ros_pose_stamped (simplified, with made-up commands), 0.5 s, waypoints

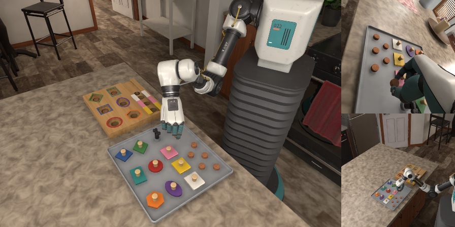R 549 -198 54, 0 0 -100, 80 60 0, 7, tips 15 30 124, 16 61 125, 7 44 68, -10 40 59, -21 40 54. Base. Camera 1086 105 662, -66 -40 -64, -51 86 -1
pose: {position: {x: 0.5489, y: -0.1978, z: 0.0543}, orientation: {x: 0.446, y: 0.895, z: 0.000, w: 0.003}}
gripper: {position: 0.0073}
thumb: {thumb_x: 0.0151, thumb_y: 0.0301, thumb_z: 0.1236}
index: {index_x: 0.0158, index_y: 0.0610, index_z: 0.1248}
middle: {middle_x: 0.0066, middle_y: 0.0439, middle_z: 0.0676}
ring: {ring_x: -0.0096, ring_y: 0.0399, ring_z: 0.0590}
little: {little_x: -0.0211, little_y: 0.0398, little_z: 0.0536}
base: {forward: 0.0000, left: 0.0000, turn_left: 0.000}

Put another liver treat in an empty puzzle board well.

pose: {position: {x: 0.5215, y: -0.3187, z: 0.0748}, orientation: {x: 0.446, y: 0.895, z: 0.000, w: 0.002}}
gripper: {position: 0.0000}
thumb: {thumb_x: 0.0160, thumb_y: 0.0405, thumb_z: 0.1205}
index: {index_x: 0.0172, index_y: 0.0513, index_z: 0.1217}
middle: {middle_x: 0.0067, middle_y: 0.0439, middle_z: 0.0632}
ring: {ring_x: -0.0097, ring_y: 0.0408, ring_z: 0.0577}
little: {little_x: -0.0211, little_y: 0.0408, little_z: 0.0516}
